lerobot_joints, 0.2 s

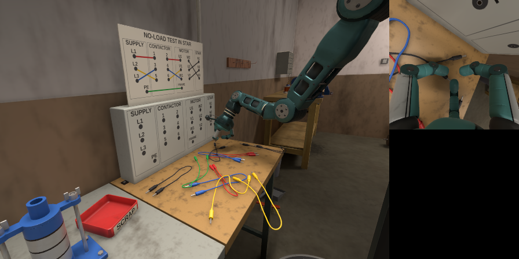R joints 25 25 77 32 -89 60, 587 -186 62, 45 -28 -85, -10 -96 27, 24, tips 0 -21 137, 17 10 137, -18 10 137. Torso joints 677. Base. Camera 147 667 381, 55 -79 -27, -82 -57 -4
{"j1.pos": 25.4, "j2.pos": 24.9, "j3.pos": 77.2, "j4.pos": 32.4, "j5.pos": -88.8, "j6.pos": 60.0, "grip.pos": 16, "thumb_x.pos": 0.0, "thumb_y.pos": -20.6, "thumb_z.pos": 136.6, "index_x.pos": 17.5, "index_y.pos": 10.1, "index_z.pos": 136.6, "middle_x.pos": -17.8, "middle_y.pos": 10.3, "middle_z.pos": 136.7, "t1.pos": 677.2, "forward.pos": 0.0, "left.pos": 0.0, "turn_left.pos": 0.0}

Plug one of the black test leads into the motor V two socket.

{"j1.pos": 25.5, "j2.pos": 26.9, "j3.pos": 71.8, "j4.pos": 32.3, "j5.pos": -85.7, "j6.pos": 58.6, "grip.pos": 17, "thumb_x.pos": 0.0, "thumb_y.pos": -21.0, "thumb_z.pos": 136.6, "index_x.pos": 17.6, "index_y.pos": 10.6, "index_z.pos": 136.7, "middle_x.pos": -18.1, "middle_y.pos": 10.3, "middle_z.pos": 136.8, "t1.pos": 677.2, "forward.pos": 0.0, "left.pos": 0.0, "turn_left.pos": 0.0}
